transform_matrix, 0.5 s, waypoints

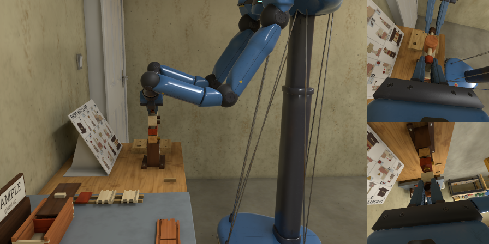R 581 22 259, 0 68 -73, -100 0 0, 19. L 581 128 258, 1 -75 -66, -100 0 -1, 19. Base. Camera 499 1584 540, -4 -97 -23, -100 4 0
right matrix: 0.001 -1.000 0.003 0.581 -0.731 0.001 0.682 0.022 -0.682 -0.003 -0.731 0.259; gripper: 0.019
left matrix: -0.005 -1.000 0.009 0.581 -0.660 -0.004 -0.751 0.128 0.751 -0.010 -0.660 0.258; gripper: 0.019
base: 0.000 0.000 0.000

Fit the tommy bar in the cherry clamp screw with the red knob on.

right matrix: -0.002 -1.000 -0.010 0.580 -0.730 -0.005 0.683 0.030 -0.683 0.009 -0.730 0.259; gripper: 0.000
left matrix: 0.000 -1.000 0.004 0.581 -0.646 -0.003 -0.763 0.120 0.763 -0.003 -0.646 0.259; gripper: 0.000
